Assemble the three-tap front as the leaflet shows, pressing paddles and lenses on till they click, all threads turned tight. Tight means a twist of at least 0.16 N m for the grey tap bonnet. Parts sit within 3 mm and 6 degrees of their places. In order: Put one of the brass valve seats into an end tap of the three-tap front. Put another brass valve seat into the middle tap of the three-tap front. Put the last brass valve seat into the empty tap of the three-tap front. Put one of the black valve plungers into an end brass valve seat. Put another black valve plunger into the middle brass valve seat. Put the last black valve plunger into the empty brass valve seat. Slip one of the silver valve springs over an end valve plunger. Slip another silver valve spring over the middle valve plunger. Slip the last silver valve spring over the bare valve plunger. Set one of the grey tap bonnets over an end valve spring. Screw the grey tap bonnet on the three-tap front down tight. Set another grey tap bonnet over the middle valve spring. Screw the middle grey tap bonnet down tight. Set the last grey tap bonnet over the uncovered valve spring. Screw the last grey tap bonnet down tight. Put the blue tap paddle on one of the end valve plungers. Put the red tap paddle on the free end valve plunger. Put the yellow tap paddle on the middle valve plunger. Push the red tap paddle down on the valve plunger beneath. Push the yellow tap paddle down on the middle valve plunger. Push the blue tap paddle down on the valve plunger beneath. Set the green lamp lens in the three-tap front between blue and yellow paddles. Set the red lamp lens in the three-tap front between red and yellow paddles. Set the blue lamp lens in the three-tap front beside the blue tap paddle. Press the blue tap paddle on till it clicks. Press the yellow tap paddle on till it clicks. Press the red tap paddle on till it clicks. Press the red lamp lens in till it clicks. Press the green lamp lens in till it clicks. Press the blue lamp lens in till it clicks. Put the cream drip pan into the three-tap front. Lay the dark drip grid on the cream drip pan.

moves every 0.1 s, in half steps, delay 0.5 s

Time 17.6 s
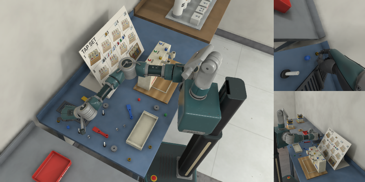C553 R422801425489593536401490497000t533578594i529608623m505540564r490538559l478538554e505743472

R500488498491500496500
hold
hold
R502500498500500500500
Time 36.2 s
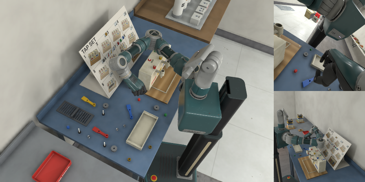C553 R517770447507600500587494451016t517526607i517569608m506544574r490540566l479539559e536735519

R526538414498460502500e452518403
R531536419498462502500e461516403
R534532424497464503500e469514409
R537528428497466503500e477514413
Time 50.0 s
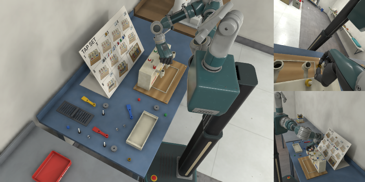C553 R561762503500600499554499416005t518532607i518559608m506545565r490543557l478542552e612676530

hold
hold
hold
R498498498
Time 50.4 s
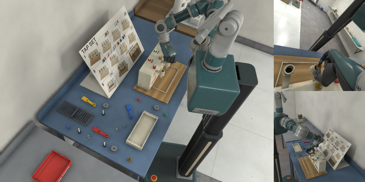C553 R566764507500600500553500415005t518532607i518559608m506545565r490543557l478542552e616673528

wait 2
R500500498
R500502498
R500506500
R500508500
R500508500
R502506498
R502504498
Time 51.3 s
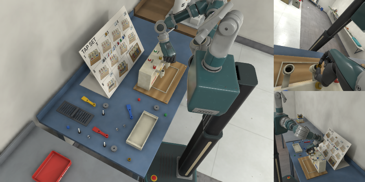C553 R566764507500600500553500415005t518532607i518559608m506545565r490543557l478542552e616673528

hold
R501500496
R499500494
hold
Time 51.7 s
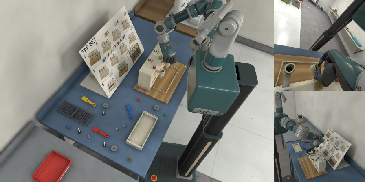C553 R565765507500600500553500415005t518532607i518559608m506545565r490543557l478542552e615673529

R497500497
hold
R498500500i501495498
R500500502
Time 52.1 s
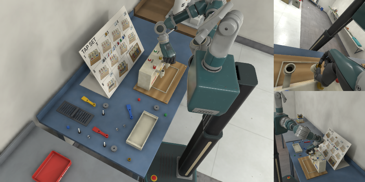C553 R566766507500600500553500415005t518532607i518559608m506545565r490543557l478542552e615673529

hold
R502500500
R504500499
hold
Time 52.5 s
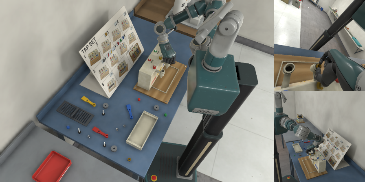C553 R565766507500600500553500415005t518532607i519559608m506545565r490543557l478542552e615673529

R503500495
R501500494
R499500494
hold
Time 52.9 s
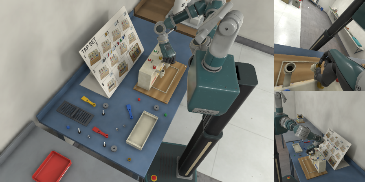C553 R565766507500600500553500415005t518532606i519559608m506545565r490543557l478542552e615673529

R498500498
Ri500496498
Rt500501500i500498500
R500500500t500499500i500501500
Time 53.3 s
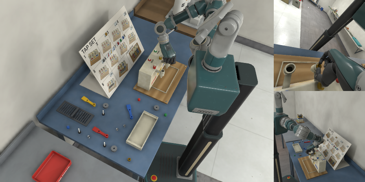C553 R566766507500600500553500415005t518532606i519559608m506545565r490543557l478542552e615673529

Rt500498500
Rt500498500i500502500
Rt500497500i500503500
Rt499495501i499507500m500500502r500499501l500499501
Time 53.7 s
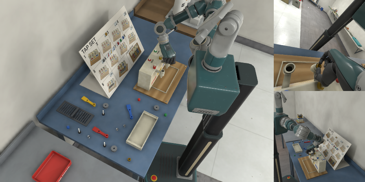C553 R566766507500600500553500415005t518532606i518559608m506545565r490543557l478542552e615673529

Rt499497500i499507500m500499505r500498504l501498503
Rt499499499m500499507r500499504l500499502
Rt500501499i500500499l501498503
Rm500500504r500500502l501498503
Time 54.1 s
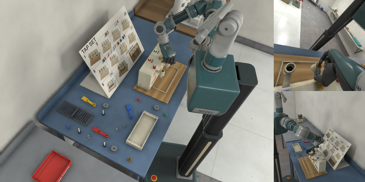C553 R565766507500600500553500415008t518530607i519561608m506545565r490543557l478542552e615673529

Ri500499500m500500503r500500502
Rr500500502
Rr500500502l500500501
Rr500500502
